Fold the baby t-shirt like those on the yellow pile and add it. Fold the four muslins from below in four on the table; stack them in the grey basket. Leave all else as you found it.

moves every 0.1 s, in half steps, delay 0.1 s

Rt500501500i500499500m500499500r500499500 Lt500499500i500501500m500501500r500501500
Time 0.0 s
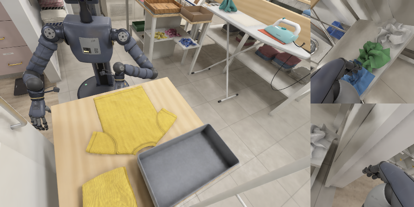C551 R359697366500600500514500401096t515488623i521606624m504606625r487607622l472604602e304684440 L457690408500600500486500599096t515512623i521394624m504394625r487393622l472396602e512679474

R504500511t500509501i500491501m500491500r500491500l500493504 L492502502t500491501i500509501m500509500r500509500l500507504
R512498526t500512501i500487501m500488500r500488500l500491505 L480504504t500488501i500513501m500512500r500512500l500509505
R522498547t500515501i500486501m500488500r500488500l501491504 L466508505t500485501i500514501m500512500r500512500l501509504
R532496565t500513500i500488500m500488500r500488500l501490504 L452512506t500487500i500512500m500512500r500512500l501510504
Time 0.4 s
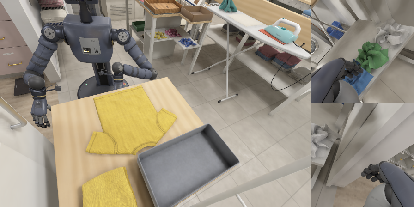C551 R360697368500600500514500401086t515496624i521596625m504598625r487598622l472599605e303684441 L455691408500600500485500599086t515504624i521404625m504402625r488401622l472401605e511680473

R536496576t500512500i500489500m500488500r500488500l500492502 L444514507t500488500i500511500m500512500r500512500l500508502
R537496580t500506500i500491500m500488500r500489500l500491501 L443516510t500494500i500509500m500512500r500511500l500509501
R533496569t500505500i500496500m500495500r500495500 L451514508t500495500i500505500m500505500r500505500
R525498550t500501500i500500499m500500499r500497500l500496500 L464510505t500499500i500500499m500499500r500504500l500504500
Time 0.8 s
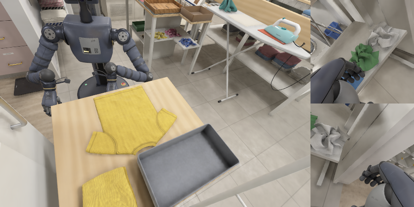C551 R367696384500600500514500401057t515511624i521582626m504583625r488583622l472586609e304688445 L444694410500600500485500599057t515489624i521418626m504417625r488417622l473414609e503684468

R514498528t500510499i500495499m500499499 L480504502t500490499i500504499m500501499r500502500
Rt500502500i500499500m500498500 Lt500498500i500501500m500502500
Rt500507499i500495500m500497500r500499500l500499500 L498500500t500493499i500505500m500504500l500501500
R500500500t500497500i500501500 Lt500503500i500499500m500501500
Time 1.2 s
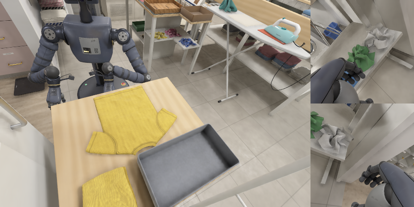C551 R371695391500600500514500401048t515517624i521578625m504580625r488580622l472582609e306690446 L439695411500600500485500599048t515483624i521422625m504420625r488420622l473417609e499686466

hold
R500498500m500500501 L500498500
R500494500e498492498 L500494500e502490500
R500486500e498484500 L500486500e502482500
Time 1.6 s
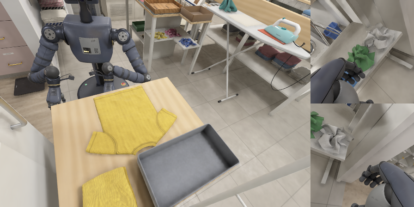C551 R371695391500600500514500401049t515515624i521579625m504579625r488580622l472582609e306690446 L439695411500600500486500599050t515485624i521421625m504420625r488420622l473418609e499686466

R500478500e500476500 L500478500e502476502
R500472500e500472500 L500472500e500472502
R500466500e500466500 L500466500e500466502
R500458500e500460500 L500460500e500460500
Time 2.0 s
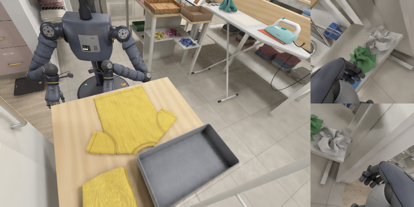C551 R371690391500600500514500401050t515514624i521579625m504579626r488580622l472582609e306685446 L439690411500600500486500599050t515486624i521421625m504420625r488420622l473418609e499682466

R500452500e502456498 L500452502e500456498
R500448500e503454495 L500446502e499454494
R500452500e501456496 L500450500e499456496
R500454500e502458498 L500454500e500458498
